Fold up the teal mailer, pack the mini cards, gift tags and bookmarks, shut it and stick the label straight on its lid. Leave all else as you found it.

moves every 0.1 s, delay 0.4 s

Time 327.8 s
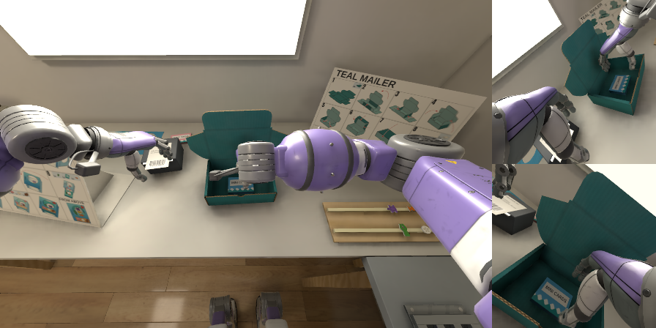C553 R501610322500600500488500599068t515505625i521588625m504588625r488589622e578563297 L437595320501600500451500413071t515497624i521410625m503410625r488410622e378541240

R552493485500483500500e553466447 L499508547500485501500e521512536
R552494485499483500500 L499508547501485501500
R551494485499483500500 L498508547501485501500
R552494484499482500500 L498509547501485501500
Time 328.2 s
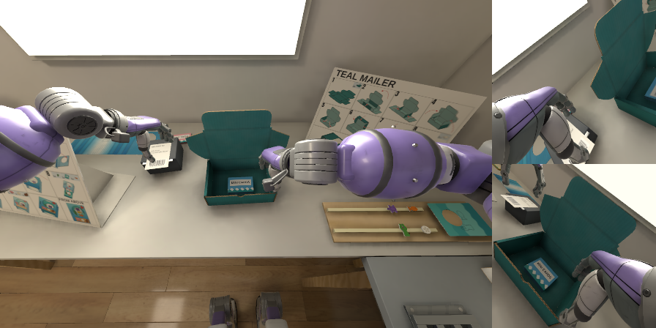C553 R521606316500600500464500593068t515505625i521588625m504588625r488589622e602555285 L435598339501600499471500404071t515497624i521410625m503410625r488410622e383548252

R552493484499482500500 L498508548501485500500
R552493485500483500500 L499509547501485501500
R548494487500484500500 L499512544501486501500
R542495488500485500500 L499517539501488501500
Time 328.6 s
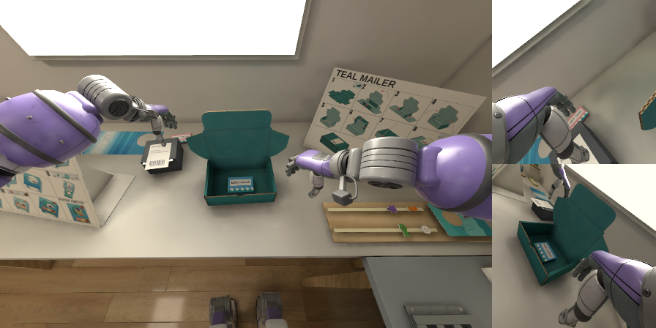C553 R542604310500600500442500581068t515505625i521588625m504588625r488589622e622541261 L434601358501600499493499400071t515497624i521410625m503410625r488410622e392553267

R528496492500490500500 L499527527501492501500e529505519
R515497496500494500500 L500535515501496501500e521508510
R506499498 L499534506
L500526501
